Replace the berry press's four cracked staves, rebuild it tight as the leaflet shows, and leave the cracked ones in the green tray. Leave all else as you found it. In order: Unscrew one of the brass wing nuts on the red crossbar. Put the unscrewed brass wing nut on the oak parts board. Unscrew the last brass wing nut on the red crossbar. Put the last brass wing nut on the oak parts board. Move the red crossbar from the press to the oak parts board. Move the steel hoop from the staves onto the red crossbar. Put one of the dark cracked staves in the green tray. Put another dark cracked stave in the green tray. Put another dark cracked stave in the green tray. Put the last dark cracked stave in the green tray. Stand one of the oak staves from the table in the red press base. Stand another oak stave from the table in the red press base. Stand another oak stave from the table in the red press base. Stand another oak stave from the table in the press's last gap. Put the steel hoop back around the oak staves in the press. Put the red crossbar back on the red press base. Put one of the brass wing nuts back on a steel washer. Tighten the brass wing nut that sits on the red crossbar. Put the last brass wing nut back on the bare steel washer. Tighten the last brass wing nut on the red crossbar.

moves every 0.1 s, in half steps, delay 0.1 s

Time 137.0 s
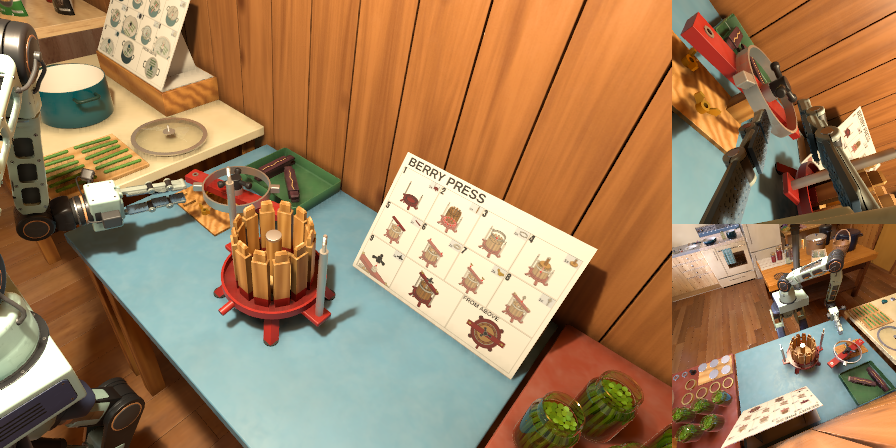C541 R419663460582508557519403488034e378571422

R493536527490454477500e468560517
R495530528494464481500e453552509
R500520524495476487500e454538501
R503510514499488494500e476520502
Re496504502
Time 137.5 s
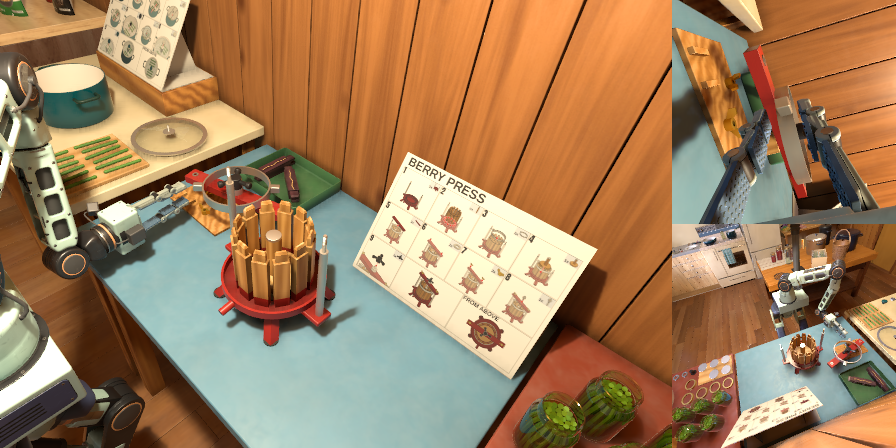C541 R417672468557500582500400500034e368586426

hold
R500500500
R502500500500498500500
R512500505500494500500e494504499
R521498510500492500500e492504499
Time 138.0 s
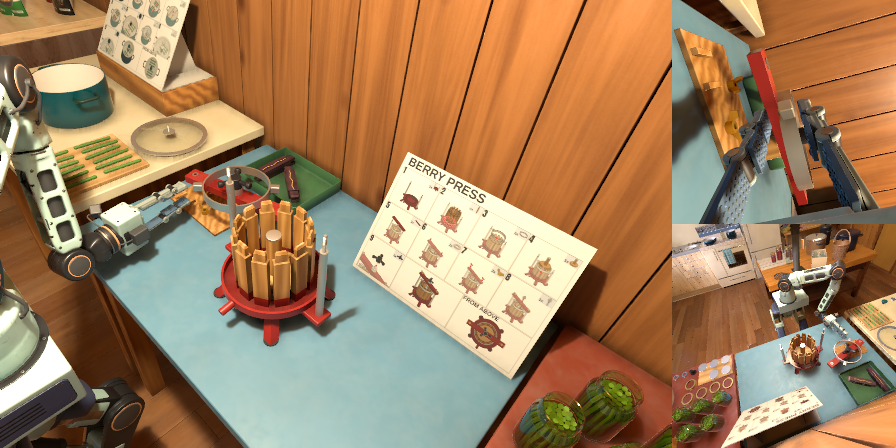C541 R417672468555500584500400500034e368587426

R520498518e490502499
R520500526e494500499
R517502528e502498500
R516502526e508496501
R509498515e506496501
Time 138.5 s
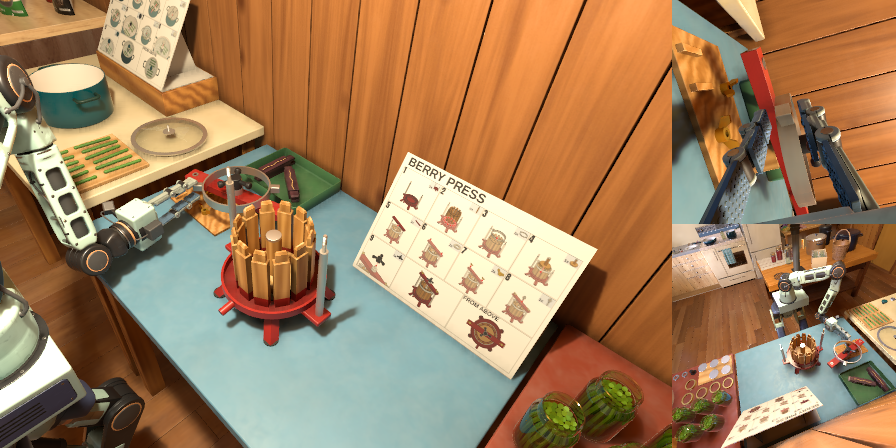C541 R423672474552499585500400500034e366588426

Re502496500
hold
R500502500500498500475
hold
hold
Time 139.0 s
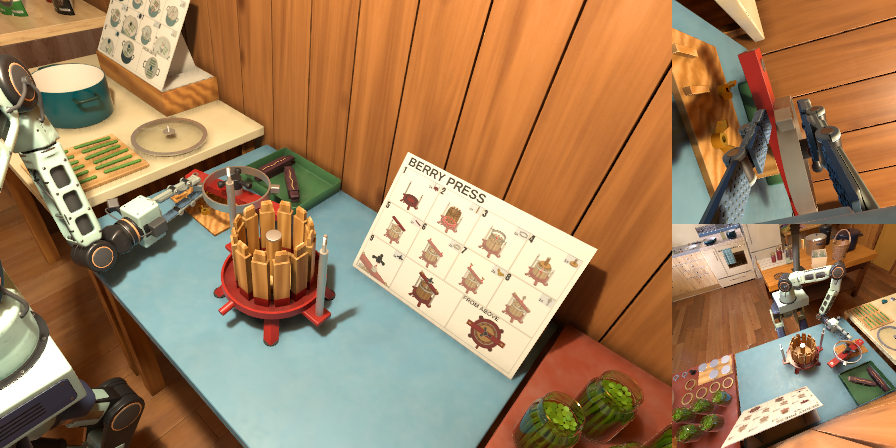C541 R424672476551499586500400500034e367588426

hold
hold
hold
hold
hold
